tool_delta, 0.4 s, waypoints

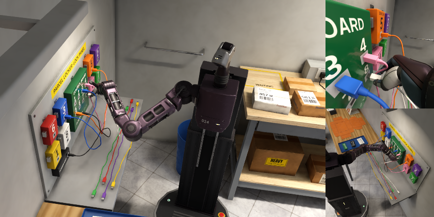R -305 1057 1526, -61 79 9, 13 -2 99, 2, tips 11 29 104, 13 50 106, 6 38 53, -8 36 47, -18 36 43. Base. Camera 2152, 5 59 80, 100 -8 0

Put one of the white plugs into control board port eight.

R510496509501500499498t506534480i508464477m500500501r500500500l501499500 B500500500
